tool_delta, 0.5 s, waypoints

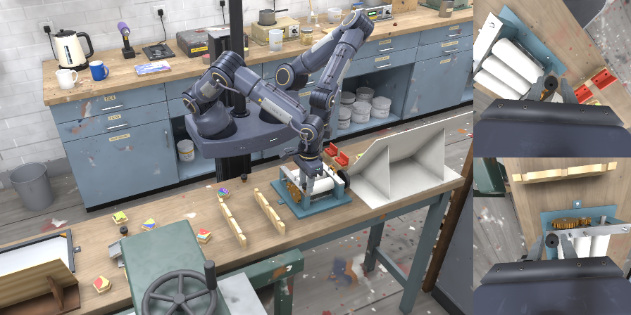R 195 848 1051, -1 100 0, -37 0 93, 35. L 265 849 1249, 0 100 0, 46 0 89, 35. Base. Camera 964, -3 57 82, 100 5 0

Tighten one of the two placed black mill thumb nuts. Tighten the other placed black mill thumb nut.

R500500501500500378500 L500499500500500387500 B500500500
